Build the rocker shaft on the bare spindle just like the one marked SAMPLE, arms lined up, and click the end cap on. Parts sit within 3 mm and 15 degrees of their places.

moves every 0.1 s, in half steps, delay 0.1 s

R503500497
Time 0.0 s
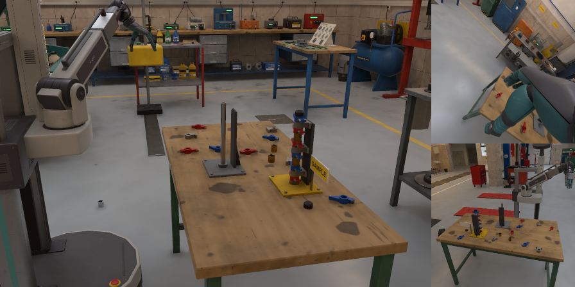C520 R409558765501600500597499523093t515490622i521603619m504605623r487605619l472601598e377520734

hold
Ri501500500r500493502l500498501
Ri502500500m501500500r500464501l501481507
Rm502500500r501442485l504457503
Rm502500500r503441464l509441481
Ri501500500r504464462l509454467
Rr503486474l506477471
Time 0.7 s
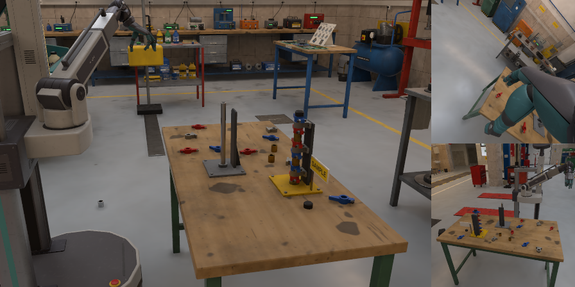C520 R409558765501600500597499523093t515490622i523603619m506605623r489546606l475556601e377520734

Rr501498490l503494489
Rr500499495l501499498
R503494500r500499497l501499498
R503484500e500484503
R503470497l501500498e499472501
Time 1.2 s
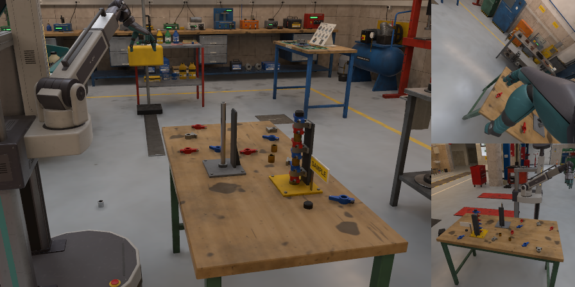C520 R409558765501600500597499523093t515490622i524603619m506605623r491532580l481533573e377520734

R503458497e500458500
R503448497l501500499e500450503
R501444499e500446503
R503448497e500450503
R504454499e499454501
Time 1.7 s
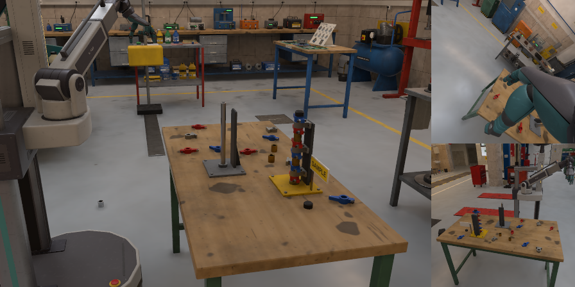C520 R409546765501600500597499523093t515490622i524603619m506605623r491532579l482532571e377508734

R504456499e500458503
R501458499e500458500
R501462499e499462501
R503460497e499460501
R503458497e500458500
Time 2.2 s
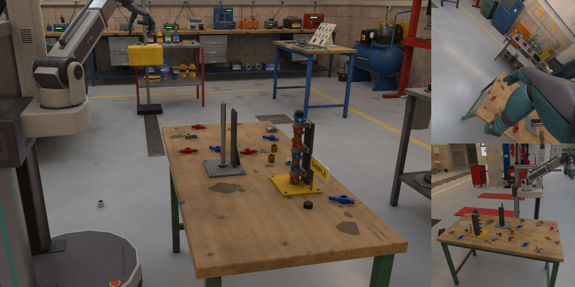C520 R409534765501600500597499523093t515490622i524603619m506605623r491532579l482532571e377497734

R504462499e501462501
R504474499e501474501
hold
hold
hold
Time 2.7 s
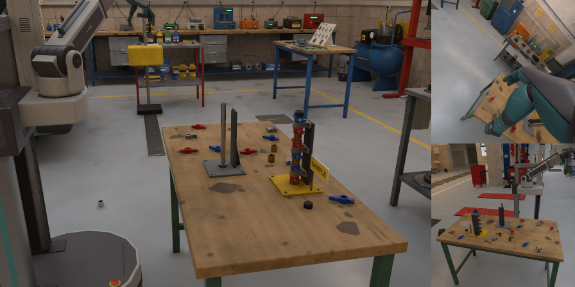C520 R409527765501600500597499523093t515490622i524603619m506605623r491532579l482532571e378489734

hold
hold
R515514484501512501500t500504500i500497501m500497500
R530534467504526502500t500507500i500494502m500493500
R545556448507540502500t500510500i500492503m500490500
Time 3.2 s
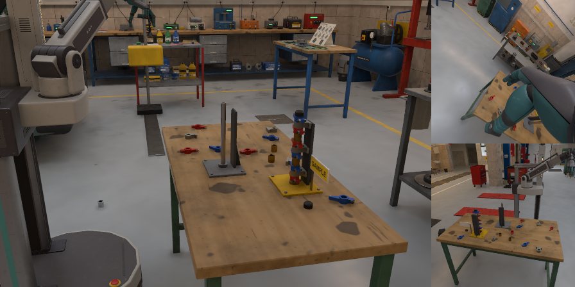C520 R410529763500600500599500517093t515492622i524602620m506603623r491532579l482532571e378490734

R557572434510552502500t500510500i500492502m500489500
R563580426510558499500t500511500i500491502m500489500
R564584422509560498500t500511500i500490501m500489500
R564584422509560498500t500510500i500490501m500490500
R564586422510558496500t500507500i500490500m500495500
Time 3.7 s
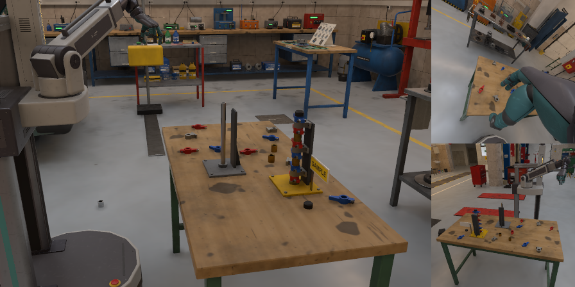C520 R425549746503600509595500468062t515509622i524587623m506586623r491532579l482532571e387507725

R564584422509556495500t500506500i500495500m500495500
R561584422507556493500t500504500i500497500m500496500
R560586420506556492500t500497500r500500499
R560586420506554492500t500504499i499494500m500494499r500499497l501500498
R560584420506550492500t500499500i500499500m500499500r500500499l501500500
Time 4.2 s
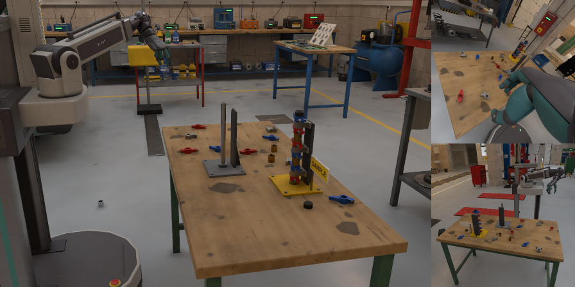C520 R441572725514598514567500426049t515514622i524579623m506579623r491532578l482532571e399527716

R559584422505548490500t500501500i500499500l500500501
R557586420503548489500t499500500i500502500r500500501
R554586420503546489500t500501500i500501500
R554586417503544489500
R553586419502542487500
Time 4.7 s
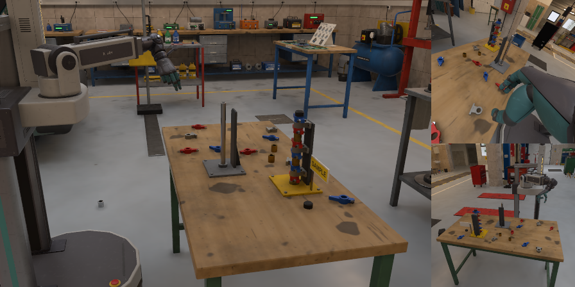C520 R456595704529595509529500404046t515517622i523578623m506578623r492531578l481532571e413547706

R553586419502538487500
R550586419500536489500
R547586416499534487500
R547586416499532487500
R545584416499528487500
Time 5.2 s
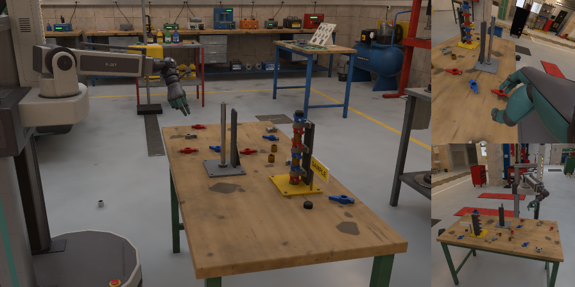C520 R469618682541591499496500400046t515517622i523578623m506578623r492531578l481532571e426568695

R542578421498526489500
R532566435496520490500
R523550451498514491500
R514526474499508496500
hold
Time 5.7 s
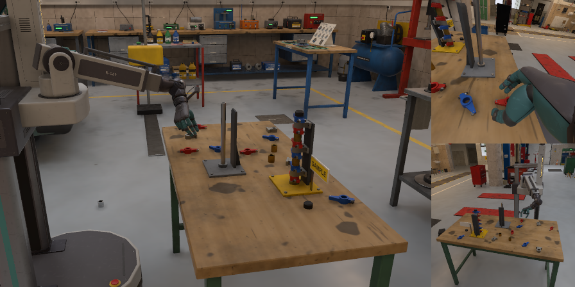C520 R477635664549587489478500402046t515517622i523578623m506578623r492531578l481532571e436585685

hold
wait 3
R503500497
hold
hold
hold
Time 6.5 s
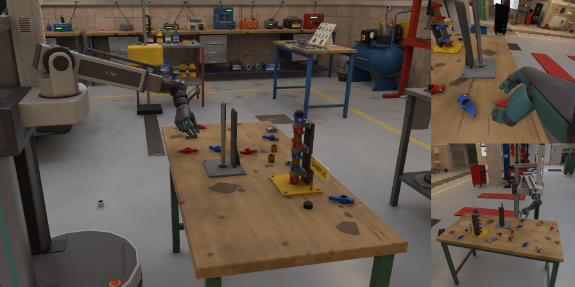C520 R478636664549587489477500403046t515517622i523578623m506578623r492531578l481532571e437586684

B496500500
B483501500
B468502500
B459502499
R496496498 B459502499
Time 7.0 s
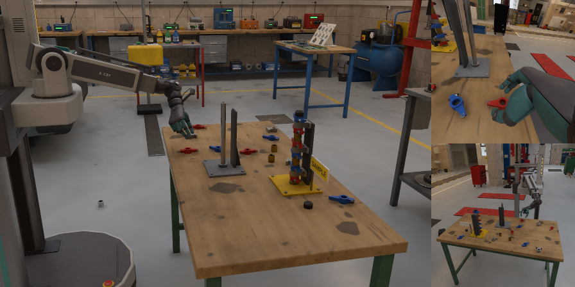C520 R469636662548587488477500403046t515517622i523578623m506578623r492531578l481532571e430586683

B468501500
B484500500
hold
hold
hold
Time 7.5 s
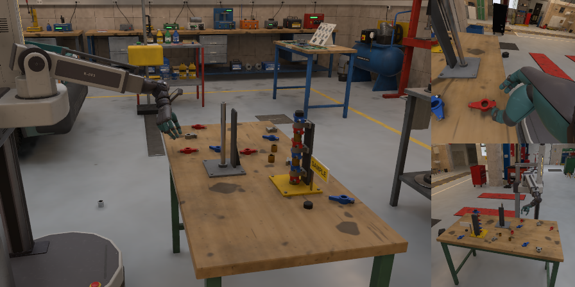C520 R459636660548587488477500403046t515517622i523578623m506578623r492531578l481532571e418586681

hold
R499500501
R498502507
hold
hold
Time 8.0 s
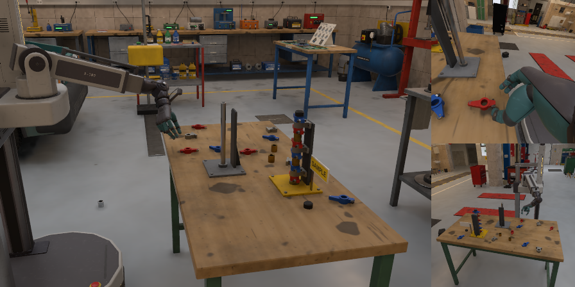C520 R458636661549587488477500403046t515517622i523578623m506578623r492531578l481532571e417586681

hold
hold
B501498500
hold
hold
hold
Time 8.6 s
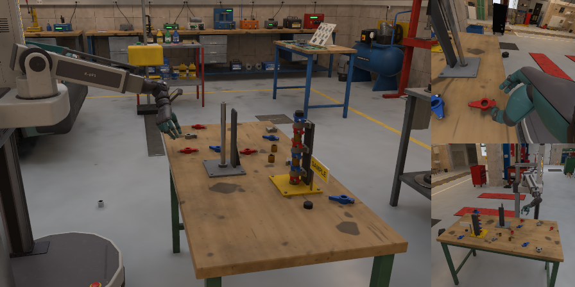C520 R458636660549587488477500403046t515517622i523578623m506578623r492531578l481532571e417586681

R514514495
R529530490500502500500
R542542486
R544548486500502500500
R535550487500502500500
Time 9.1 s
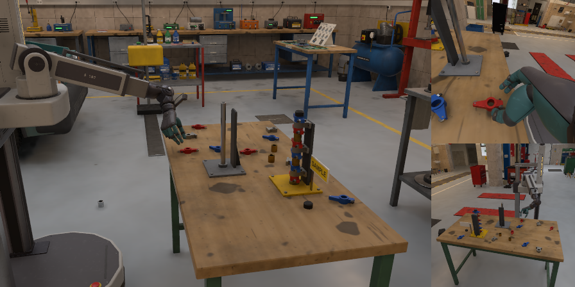C520 R464643658548587488476500403046t515517622i523578623m506578623r492531578l481532571e423591680

R520546492
R510540496
R506532497
R503518497
hold
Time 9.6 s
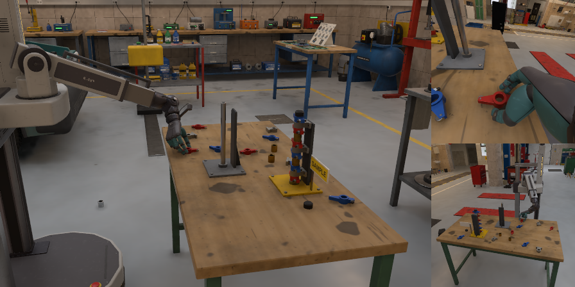C520 R468652657549586487475499403046t515517622i523578623m507577622r492531578l481532571e428601680

hold
Rt500501500i500498500m499500501
Rt500505500i500495500m499496501
Rt500508500i500492500m499493501
Rt500510500i500490500m499490501
R504508502t500511500i500492500m499488500
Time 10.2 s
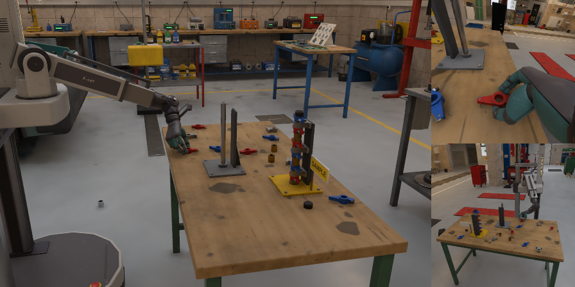C520 R468652657548587486475499403036t515522622i524572623m507575623r492531578l481532571e428601680

Rt500509500i500493500m499487500
Rt500503498i500496499m499496498r500500499l501500500
Rt501510496i499491498m499494497r500499496l501500497
Rt502518493i498487497m498490496l502499496
Rt502520493i498487497m498488497r500499496
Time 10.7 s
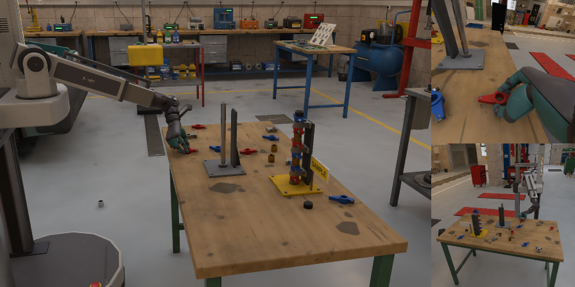C520 R468653657548587486475499403028t515527622i524568623m508572623r492531576l482532569e428601680

R503504500i498486496r500499496l502500496
R501484501t503519493i498485496r500499496l502500496
R503460500r500499496l501499496
R507442493501496501500t503517494i499488497m500495498r500499496l501499496
R513440488503490503500t502515496i499489498m500498499r500499496l501499496
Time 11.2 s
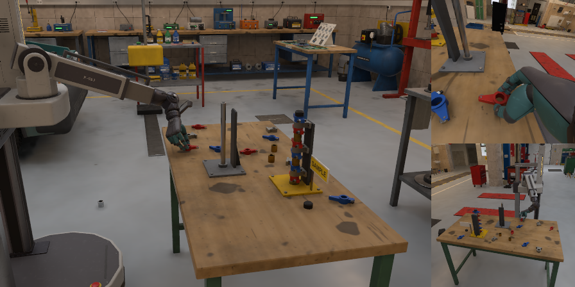C520 R469647657548587488476500403025t515527622i523567623m506568622r492529571l483530562e428598680

R519454482503484503500t502517495i499488498m500497499r500499496
R525462480501478504500t502519494i499487497m499495499r500499496l500500498
R534450469500468506500t503521493i498485497m499493498r500500496l500501499
R543430461500456508500l500501499
R547410451500446508500r500500497l500501499
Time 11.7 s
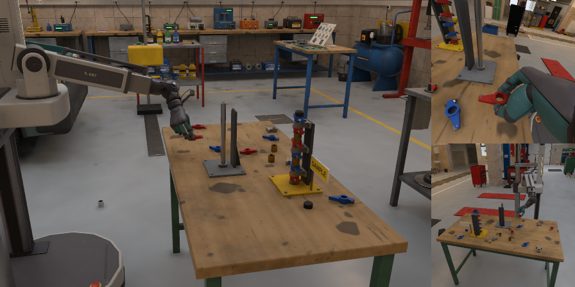C520 R475633651545589499497500400025t515527622i523567623m506568622r492528566l483530558e429585671

R549398447500442506500i499485496r500500497
R543392444498440504500
R541388441499438501500
R538390435499438499500
R534394431502438496500
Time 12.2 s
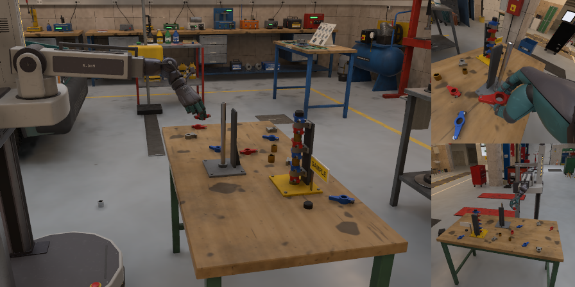C520 R486606638533592520550501413025t515527622i524567623m506568622r492528564l483531556e429561648

R529402425503438494500
R525412420505438493500
R522434426506448492500
R515456440506460492500
R511474452506470495500
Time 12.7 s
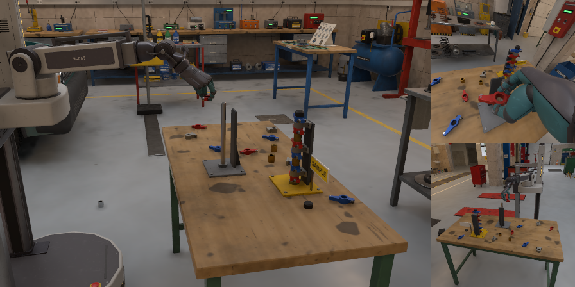C520 R492584619522590537586500449025t515527622i524567623m506568622r492528564l483531556e430543617

R509482456507474496500
R509486451507474496500m500495499
R509488445507474496500
R507492464506482497500
hold
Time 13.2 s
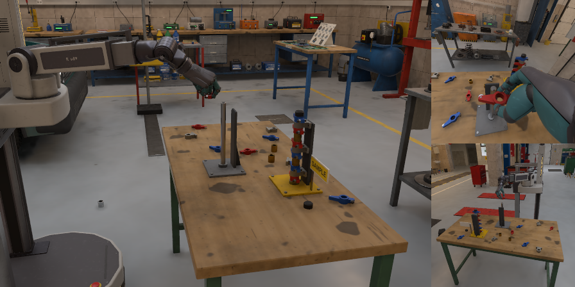C520 R493580607514587547596500472025t515527622i524567623m507568623r492528564l483531556e435540596

R500500500
hold
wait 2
R501502501
hold
hold
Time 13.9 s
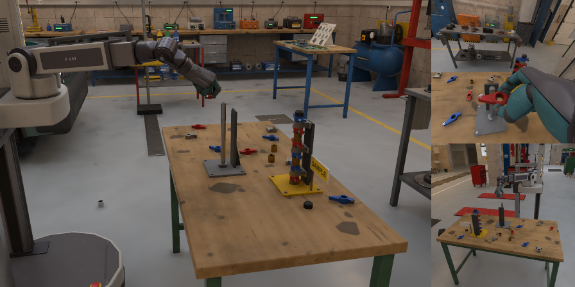C520 R493580606514587548596500473025t515527622i524567623m507568623r492528564l483531556e435540594

hold
R525502507501498501500
R548504513501494501500
R560506518500494500500
R559508519499494499500
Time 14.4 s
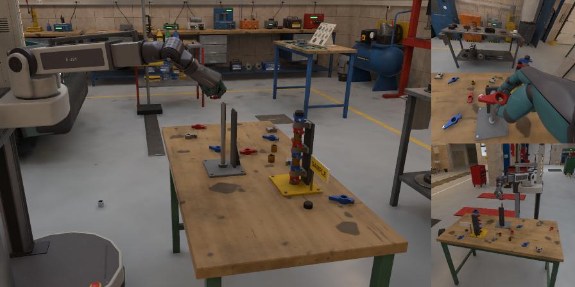C520 R500580608512586549597500476025t515527622i524567623m507568623r492528564l483531556e440541594

R539516519
R518524516500498500500
R505526509
R501524504
R501528501
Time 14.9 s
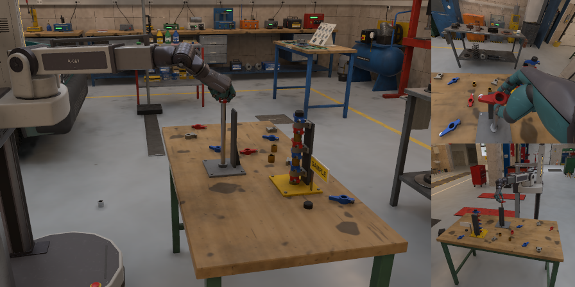C520 R507585612511587549598500478025t515527622i524567623m507568623r492528564l483531556e449544596

R501534501
R500552500t503520493i497484496
R500568500
R501582499
R501590499
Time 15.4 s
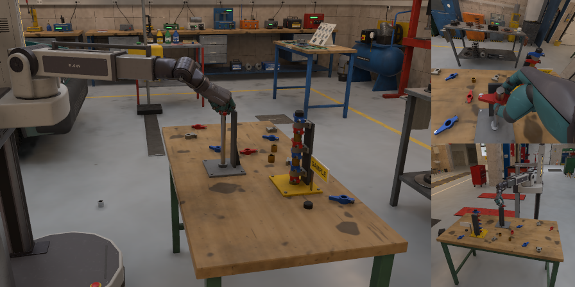C520 R507599613511587549598500478025t516528622i523567623m507568623r492528564l483531556e449554596

R500592497
R500592497
R501592499500502500500
R501592499
R501590499
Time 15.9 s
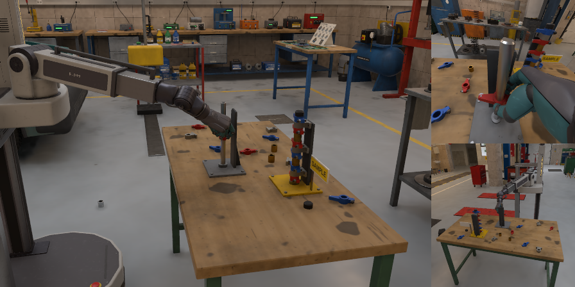C520 R507624613511586549598500478025t516528622i523567623m507568623r492528564l483531556e450575596

R501590499
R501580499
R500568497
R500548497
R501532499t501520493
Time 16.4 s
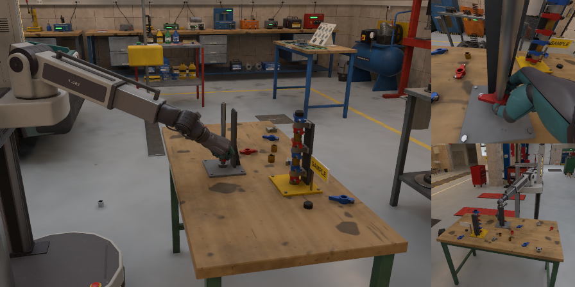C520 R506645613511586549598500478025t516527622i523567623m507568623r492528564l483531556e450594596

R501516499
hold
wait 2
Rt500510497i499492498m500498499
Rt500501500i500501500m500501500r500500499
Rt500499500r500500499
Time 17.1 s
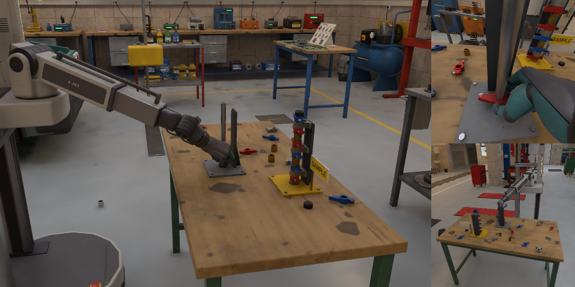C520 R507648613511586549598500478026t516527622i523568623m507568623r492528564l483531556e450597596

Rr499500500
Rt500500499i500501500m500501500r499500500
Rt500499500m500502500r501500500
Rt500497500i500504500m500504500r501500500
Rt500497500i500503500
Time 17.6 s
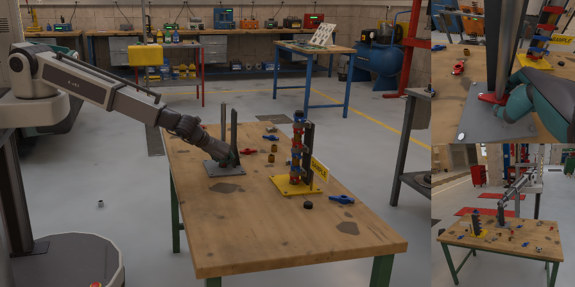C520 R506648612511586549598500478031t516525622i523570623m507571623r493528564l483531557e450597596

Ri500503500m500501500r499500503l500500502
Rt499500500i500501500r499501506l500499506
R500490500t499500500l499500507
R500472500i500499500r499502508l500500506
R499462496l500502507
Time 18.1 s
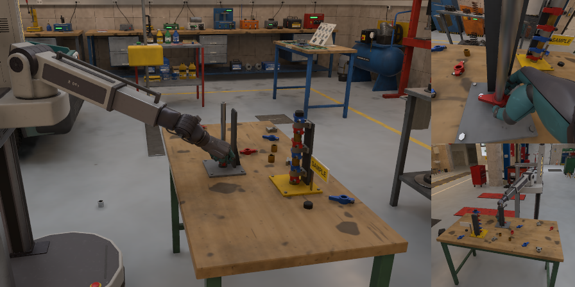C520 R506646612511586549598500478036t515522622i524573623m507572623r492529571l482530563e450597596

R498462486r499502506
R490466468r500501503l500501505
R483468445l500501502
R475476444500502500500l500501502
R469486463499508501500
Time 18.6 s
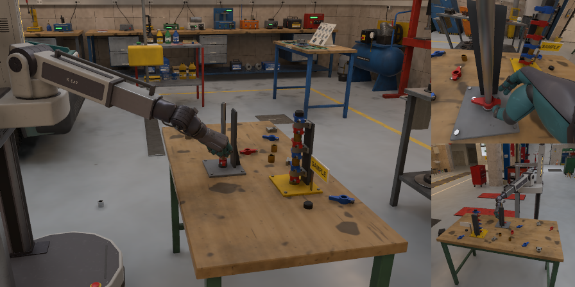C520 R503636604512586549597500477035t515522622i523573623m507572623r491531578l482532569e448588590

R459498497496516501500
R448508532494526503500l500500501
R439514567493534504500
R441518595493540504500
R449516612493540504500
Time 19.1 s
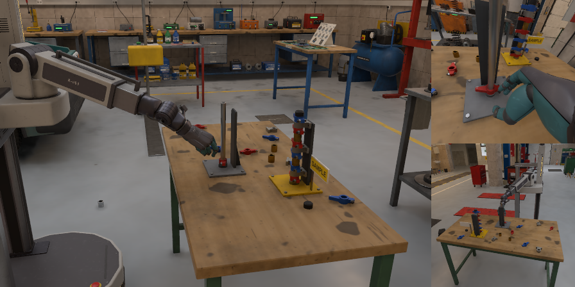C520 R490637610520589542590500457035t515522622i523573623m507572623r491531578l482532570e433587600

R459512624496536504500
R472510626497530503500
R479510628497526503500
R479508628499524501500
R476506625501522501500
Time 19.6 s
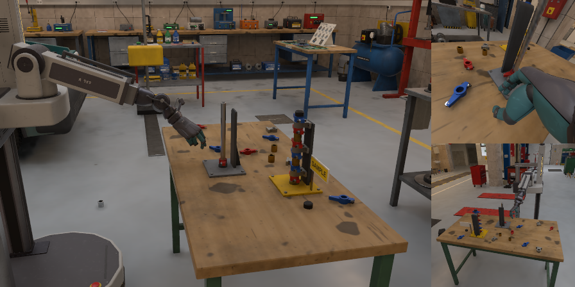C520 R481640643529591530574499432035t515522622i523573623m507572623r491531578l482532570e422587636

R471506625501520501500
R465506622501518501500
R458506620501518501500
R453506614501516501500
R444506611501514501500
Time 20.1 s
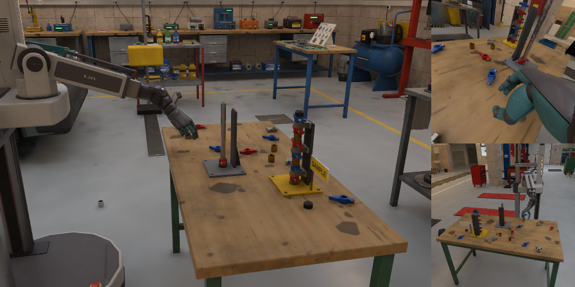C520 R472641675535591524560499420035t515522622i523573623m507572623r491531578l482532570e416589669

R439506605503514503500
R444504590503512503500
R456504567503508503500
R471504543501506501500
R488504516
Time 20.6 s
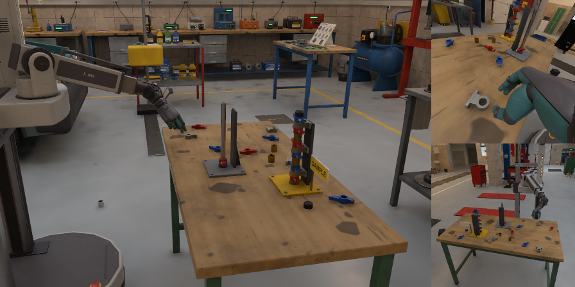C520 R458642699537590521551499414035t515522622i523573623m507572623r491531578l482532570e406590693

hold
hold
hold
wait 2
R503498497
hold
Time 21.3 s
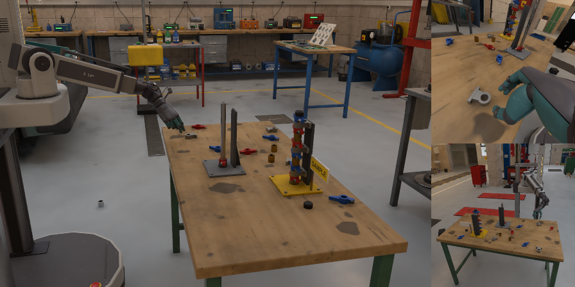C520 R457643700537590521550500414035t515522622i523573623m507572623r491531578l482532570e405590696

hold
hold
R521510508t500497500i500503500m500503500
R540520517t500494500i500506500m500507500
R549530520
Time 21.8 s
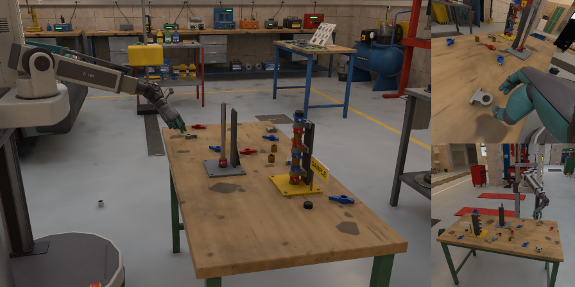C520 R460644701537590521550500413038t515521622i524574623m507574623r491531578l482532570e407591696

R542538519501498501500
R525538510
R510534502500500500500t500499500
R501522499
hold
